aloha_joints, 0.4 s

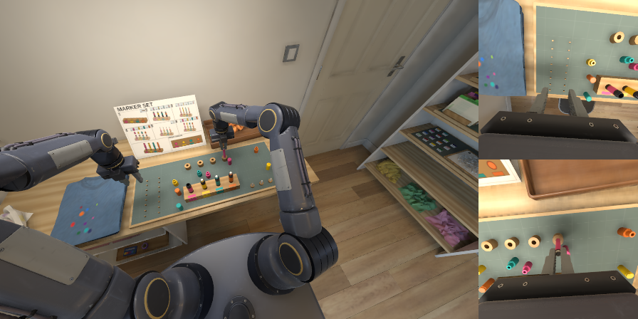R joints -7 61 9 60 -30 67 25, 615 -99 125, 0 0 -100, 1 -100 0, 9. L joints 6 25 -1 96 -23 59 6, 471 296 200, 0 0 -100, 1 -100 0, 40. Torso joints 551. Base. Camera 46 -20 757, 59 -17 -79, -28 -96 0
[0.104, 0.432, -0.011, 1.675, -0.406, 1.026, 0.104, 0.36, -0.126, 1.061, 0.158, 1.041, -0.525, 1.175, 0.439, 0.08, 0.551, 0.000, 0.000, 0.000]

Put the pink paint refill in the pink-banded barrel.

[0.104, 0.432, -0.011, 1.675, -0.406, 1.026, 0.104, 0.36, -0.150, 1.012, 0.165, 1.014, -0.508, 1.253, 0.429, 0.07, 0.551, 0.000, 0.000, 0.000]
